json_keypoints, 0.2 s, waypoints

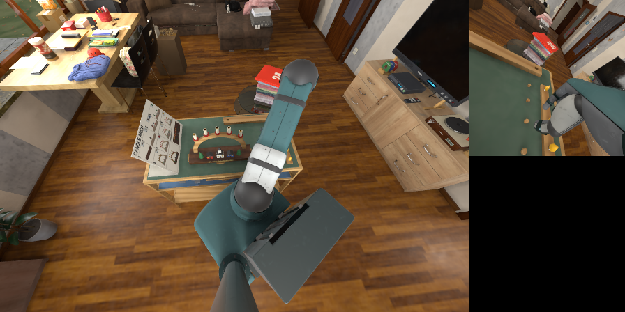R 304 -459 894, 1 0 -100, 44 -90 0, 15, tips 15 25 124, 16 67 125, 6 43 74. Base. Camera -9 131 1709, 38 -31 -87, -63 -77 0
{"arm": {"points": [303.8, -458.7, 1013.8, 296.8, -442.9, 893.8, 312.1, -474.3, 893.9], "thumb": [14.8, 25.1, 124.3], "index": [15.7, 66.9, 125.5], "middle": [5.7, 43.2, 74.2]}, "base": [0.0, 0.0, 0.000]}

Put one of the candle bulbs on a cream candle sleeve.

{"arm": {"points": [276.6, -499.8, 990.7, 270.9, -484.0, 870.7, 283.7, -515.5, 870.7], "thumb": [15.0, 26.5, 124.3], "index": [15.5, 67.2, 125.5], "middle": [5.6, 43.2, 74.3]}, "base": [0.0, 0.0, -0.001]}
